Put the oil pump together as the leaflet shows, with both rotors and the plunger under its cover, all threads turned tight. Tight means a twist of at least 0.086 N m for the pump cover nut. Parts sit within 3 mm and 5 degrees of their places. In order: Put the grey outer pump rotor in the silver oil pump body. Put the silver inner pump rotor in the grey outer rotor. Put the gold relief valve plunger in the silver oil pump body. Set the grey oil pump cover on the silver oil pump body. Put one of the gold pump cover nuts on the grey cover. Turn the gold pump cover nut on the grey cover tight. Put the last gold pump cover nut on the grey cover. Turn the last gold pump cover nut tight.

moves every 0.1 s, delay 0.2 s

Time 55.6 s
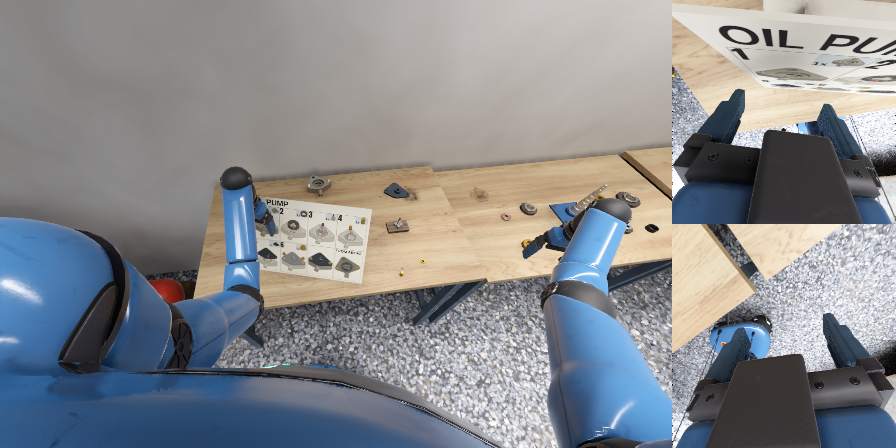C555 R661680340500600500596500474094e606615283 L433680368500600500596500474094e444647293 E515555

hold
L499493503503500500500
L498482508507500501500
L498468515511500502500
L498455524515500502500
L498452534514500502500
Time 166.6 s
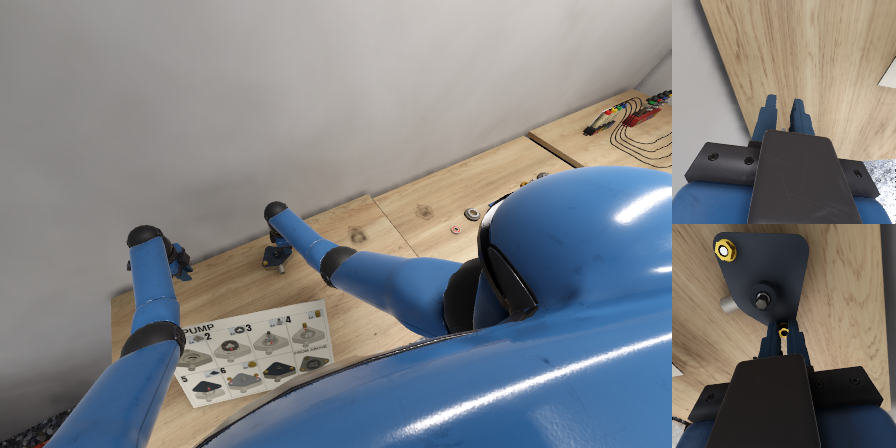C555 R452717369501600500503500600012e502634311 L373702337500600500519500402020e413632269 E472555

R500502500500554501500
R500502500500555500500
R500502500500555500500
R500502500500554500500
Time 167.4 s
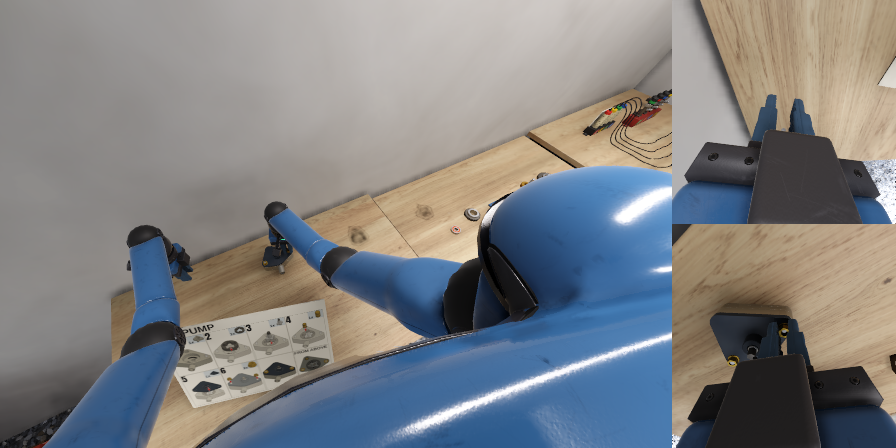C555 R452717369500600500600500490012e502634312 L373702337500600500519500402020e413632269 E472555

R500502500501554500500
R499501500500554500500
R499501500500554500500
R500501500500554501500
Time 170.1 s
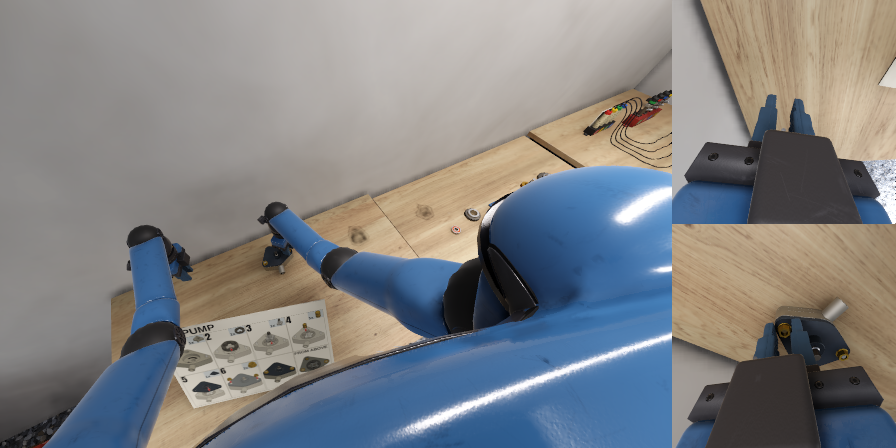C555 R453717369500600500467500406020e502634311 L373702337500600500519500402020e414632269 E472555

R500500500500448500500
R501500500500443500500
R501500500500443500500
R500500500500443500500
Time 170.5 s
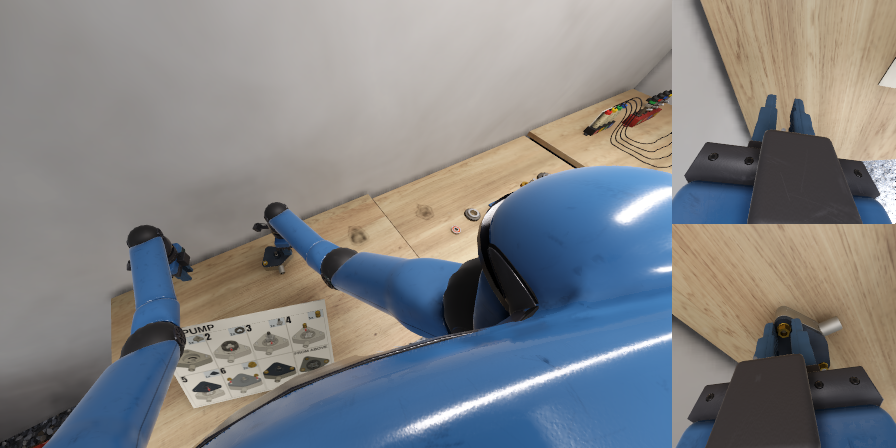C555 R452717369500600500525500403020e502634311 L373702337500600500519500402020e414632269 E472555

R500499500500443500500
R500499500499443500500
R500500500499443499500
R500500500500443500500
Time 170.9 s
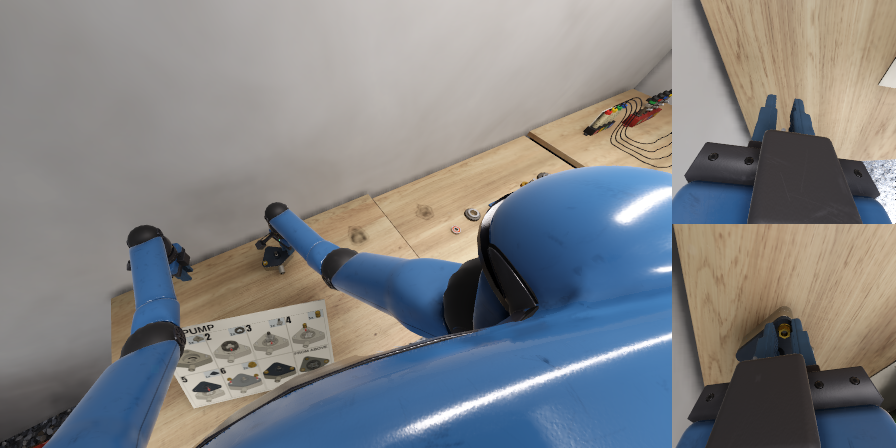C555 R453717369500600500591500458020e502634311 L373702337500600500519500402020e414632269 E472555

R500500499500443500500
R501500499500443500500
R500499500500443500500
R501499500500443500500
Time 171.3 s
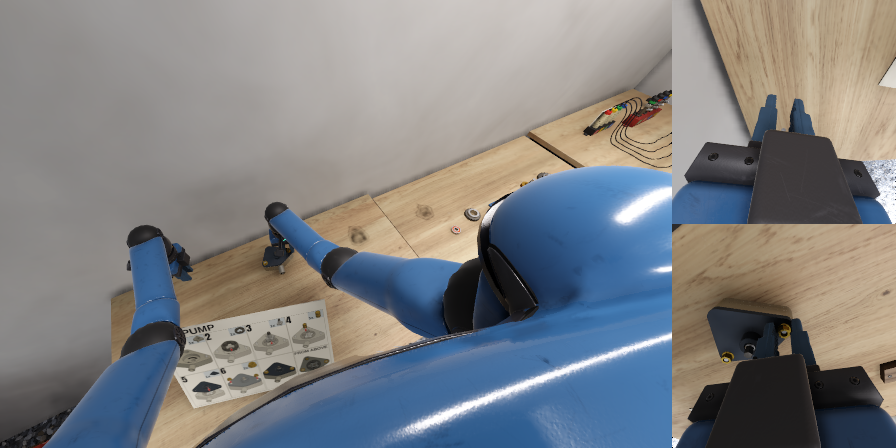C555 R453717369500600500586500552020e502634311 L373702337500600500519500402020e414632269 E472555

R500499500500443500500
R500500500500443500500
R500500500500443500500
R500500500500443500500
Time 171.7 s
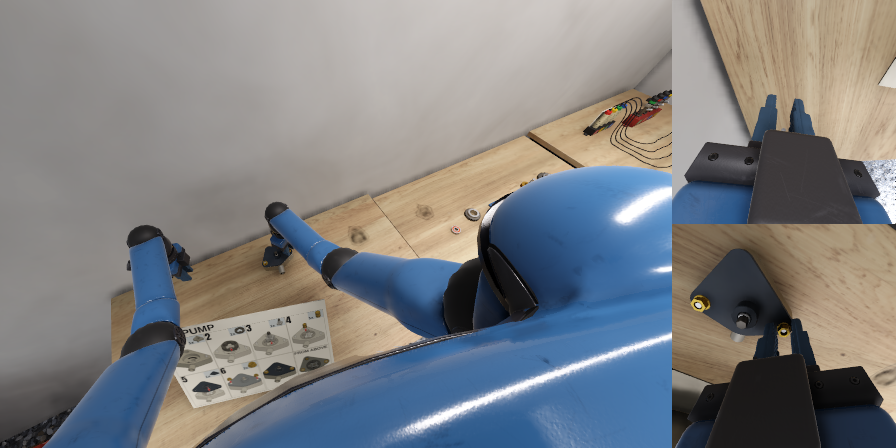C555 R453717369500600500526500597020e502634311 L373702337500600500519500402020e414632269 E472555

R500499500500443500500
R500499500500443500500
R500500499500443500500
R500500499500443500500
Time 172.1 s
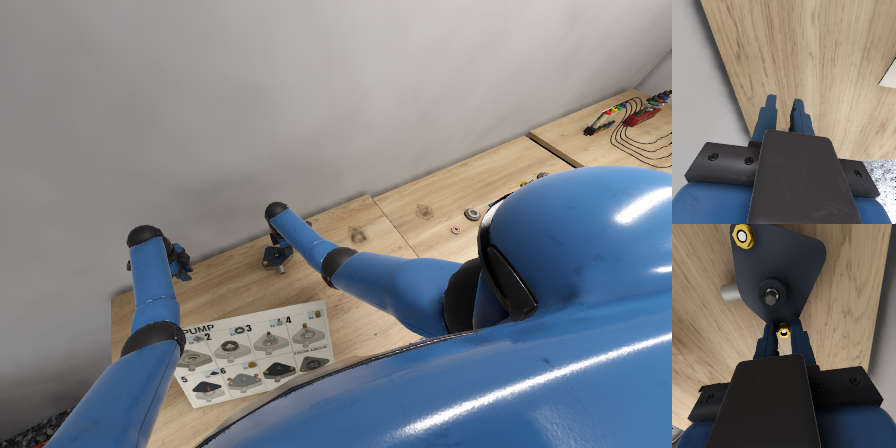C555 R453717369500600500443500582020e502634311 L373702337500600500519500402020e414632269 E472555

R500499500500443500500
R500499500500443500480
R500500500500458500500
R500500500500482500500
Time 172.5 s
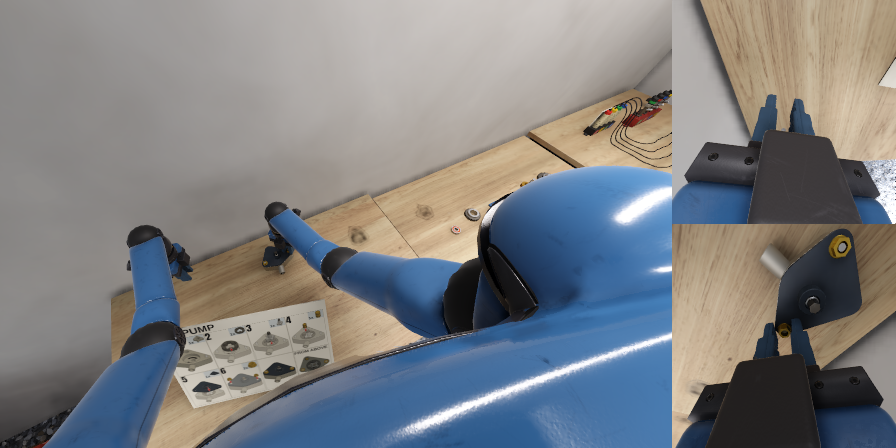C555 R453717369500600500400500509020e502634311 L373702337500600500519500402020e414632269 E472555

hold
hold
R500499500501515500500
R500499500501538500500
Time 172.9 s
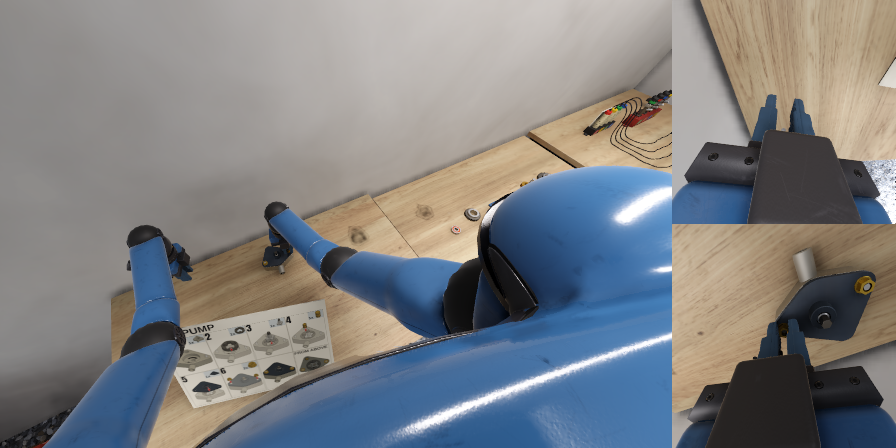C555 R453717369500600500402500482012e502634311 L373702337500600500519500402020e414632269 E472555

R500499500500553500500
R500499500500557500500
R500499500500557500500
R500499500500557500500
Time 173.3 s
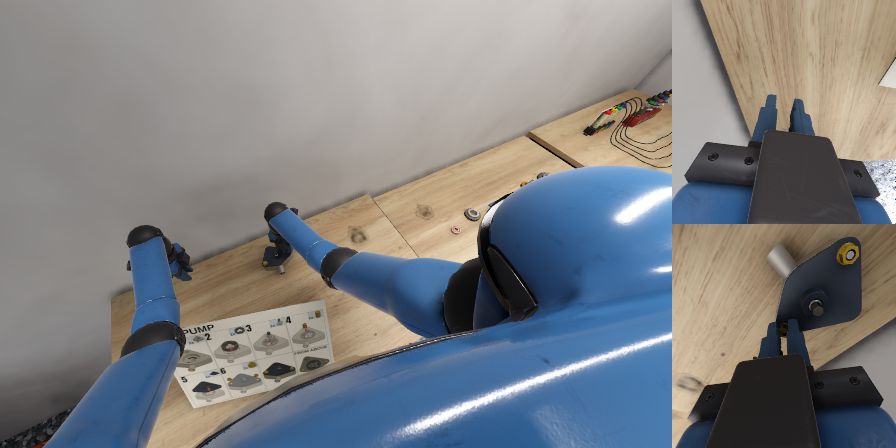C555 R453717369500600500409500541012e502634311 L373702337500600500519500402020e414632269 E472555

R500499500501557500500
R500499500501557500500
R500499500500557500500
R500499500500557500500
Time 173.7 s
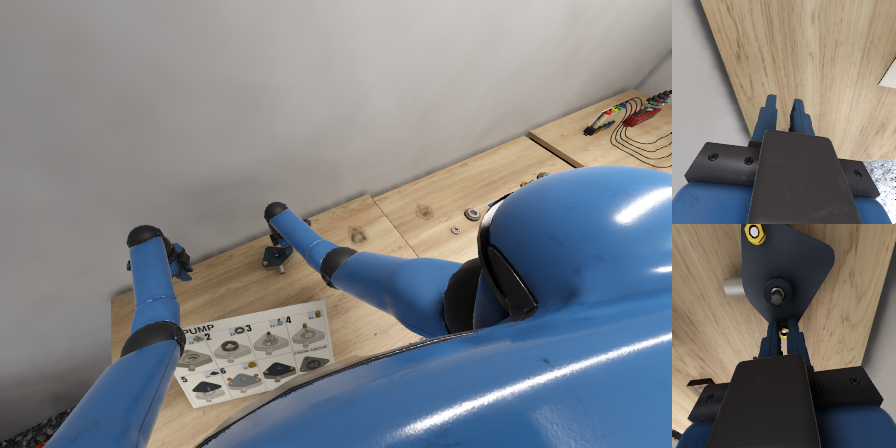C555 R453717369501600500473500596012e502634311 L373702337500600500519500402020e414632269 E472555

R500499500501557500500
R500500500501557500500
R500500500500557501500
R500500500500557501500
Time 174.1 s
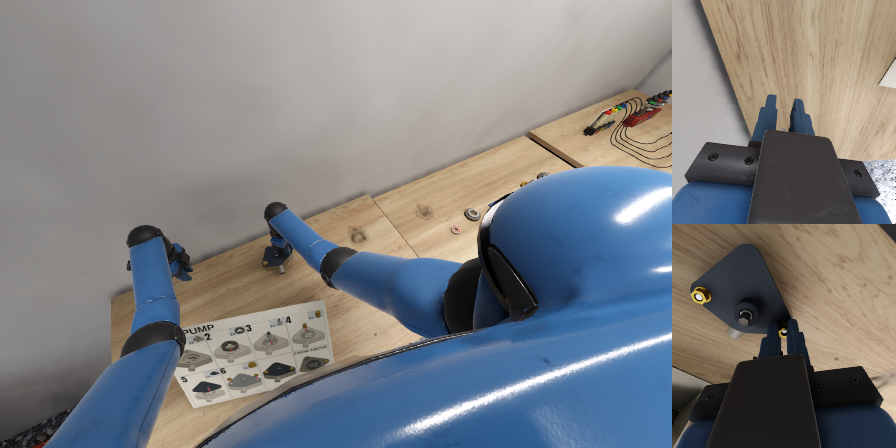C555 R453717369501600500556499583012e502634311 L373702337500600500519500402020e414632269 E472555

R500500500500557500500
R500500500500557500500
R500500500501557500500
R500500500501557500500
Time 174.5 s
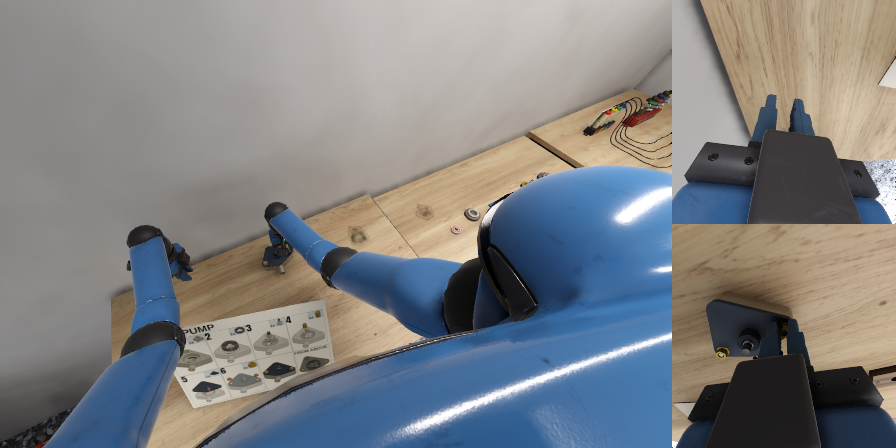C555 R453717369500600500600500500012e502634311 L373702337500600500519500402020e414632269 E472555

R500500500500557500500
R500500500500557500500
R500500500500557500500
R500500500500557500500
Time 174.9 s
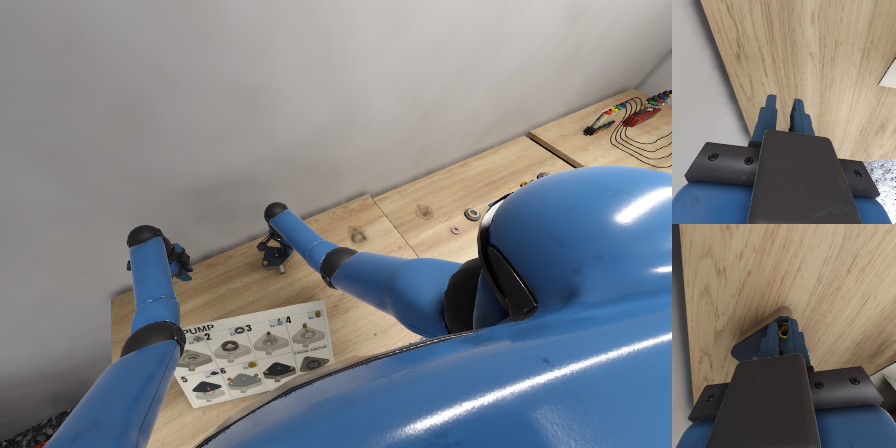C555 R453717369501600500572500431012e502634311 L373702337500600500519500402020e414632269 E472555

R500500500501557500500
R500500500501557500500
R500500500500542500500
R500500500500519500500
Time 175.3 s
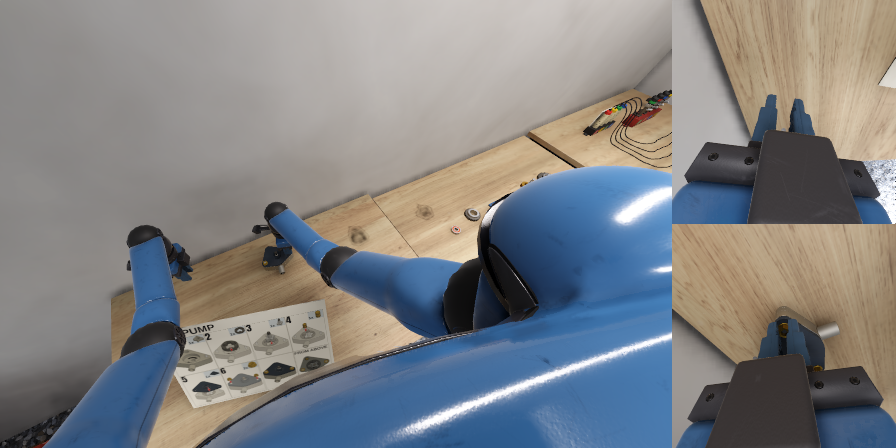C555 R452717369500600500482500402012e502634311 L373702337500600500519500402020e414632269 E472555

hold
hold
hold
hold
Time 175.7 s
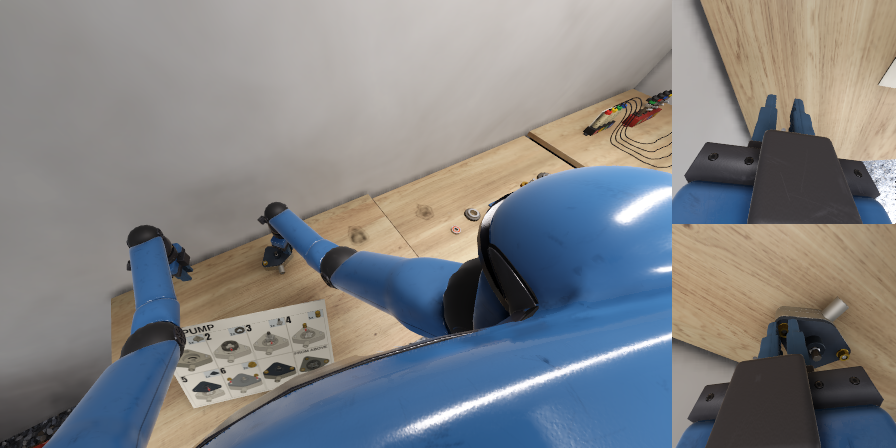C555 R452717369501600500466500406012e502634311 L373702337500600500519500402020e414632269 E472555

hold
hold
R499500500500500500510
R499500500500500500508
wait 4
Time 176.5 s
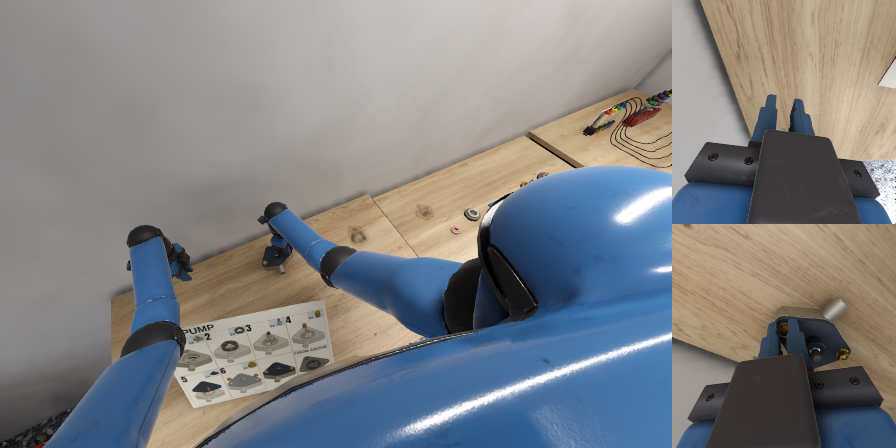C555 R452717369501600500466500406017e501633312 L373702337500600500519500402020e413632269 E472555

R501499500500494500500
R501499499500473500500
R501500499500453500500
R500500499500445500500
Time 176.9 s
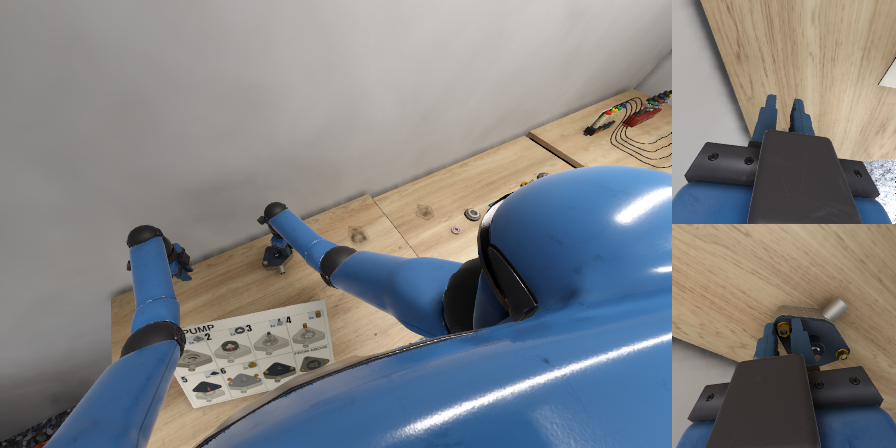C555 R452717369501600500475500403020e502634311 L373702337500600500519500402020e414632269 E472555

R500500500500443500500
R500500500500443500500
R501500500500443500500
R501500500499443500500
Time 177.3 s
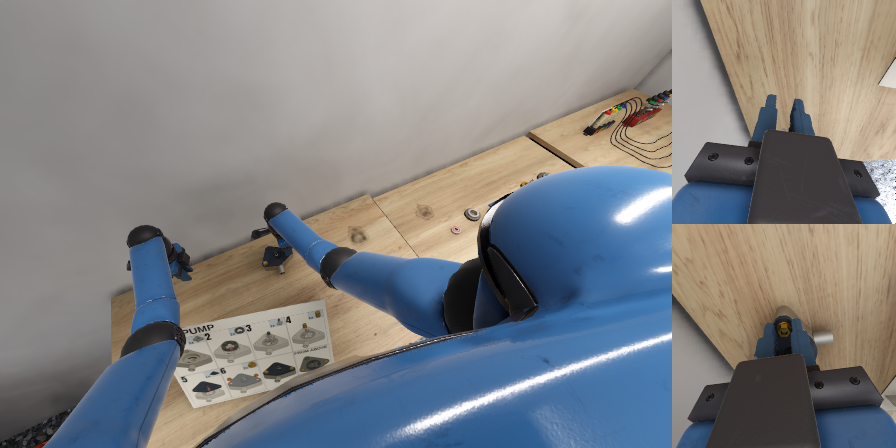C555 R452717369500600500556500417020e502634311 L373702337500600500519500402020e414632269 E472555

R501499500499443500500
R500499500500443500500
R500500499500443500500
R500500499500443500500
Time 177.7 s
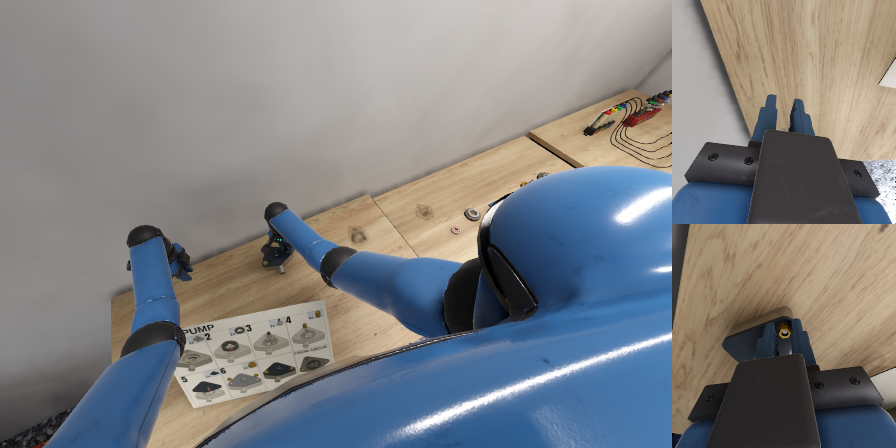C555 R453717369500600500599500489020e502634311 L373702337500600500519500402020e414632269 E472555

R500499500500443500500
R500499500500443500500
R500500500500443500500
R500500500500443500500
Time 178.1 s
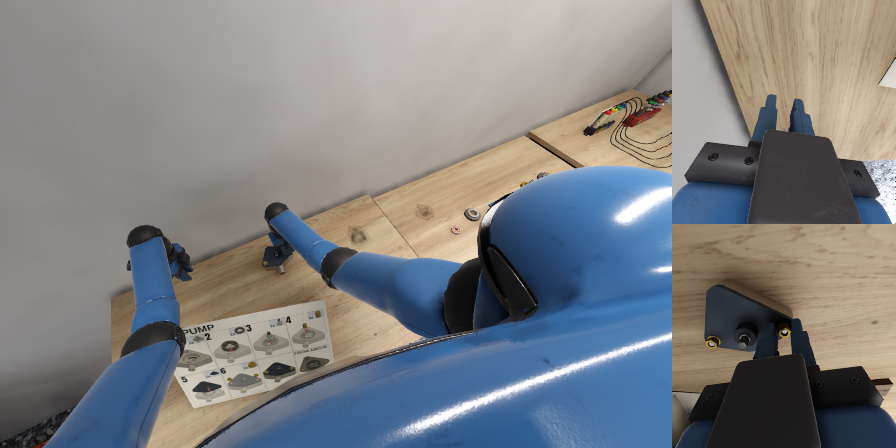C555 R452717369500600500572500569020e502634311 L373702337500600500519500402020e414632269 E472555

R500499500500443500500
R500499500500443500500
R500500500500443500500
R500500500500443500500
